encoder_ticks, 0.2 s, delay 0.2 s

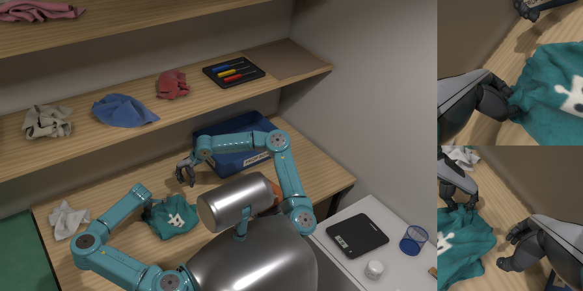R joints 129 25 -117 88 103 -54 45, 585 -73 109, -25 7 -97, 93 30 -22, 42, tips 15 19 124, 21 75 125, 4 76 125. L joints 102 37 -93 101 67 -64 52, 578 110 31, -11 -1 -99, -94 32 10, 14, tips 15 -33 124, 21 -62 127, 5 -62 125. Torso joints 199. Base. Camera -443 471 1311, 63 -43 -65, -53 -85 4
3520,2327,720,3050,3225,1439,2564,42,15,19,124,21,75,125,4,76,125,3214,2466,990,3196,2806,1319,2645,14,15,-33,124,21,-62,127,5,-62,125,199,0,0,2048

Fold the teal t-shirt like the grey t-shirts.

3562,2436,658,3232,3079,1574,2763,37,15,20,124,21,74,125,4,74,125,3214,2466,990,3197,2805,1318,2645,51,15,-14,125,21,-81,125,4,-80,125,199,0,0,2048
